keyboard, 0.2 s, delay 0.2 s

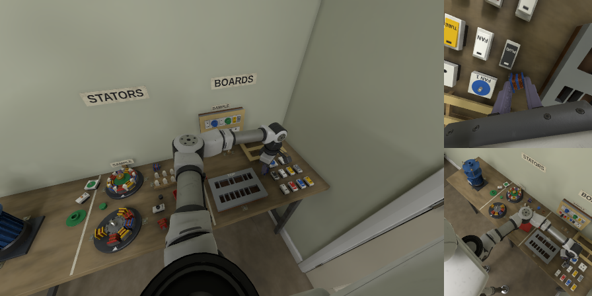R 216 604 500, -1 100 0, -60 0 -80, 24. Base. Camera 642, 0 68 73, 100 0 0

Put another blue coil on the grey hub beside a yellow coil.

> a3 r28 s1 x24
